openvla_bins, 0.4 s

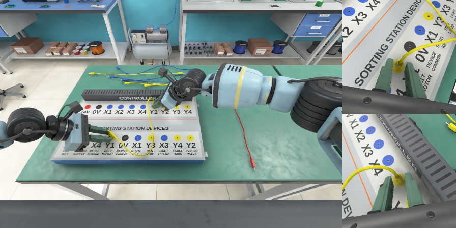R -62 -44 610, -64 27 72, 34 -74 58, 21. L -226 77 514, 63 25 74, 36 75 -55, 21. Base. Head 0 51. Camera 1364, 0 -63 -78

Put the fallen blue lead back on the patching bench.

144 111 98 127 129 127 49 113 110 98 128 127 129 50 128 128 128 128 128
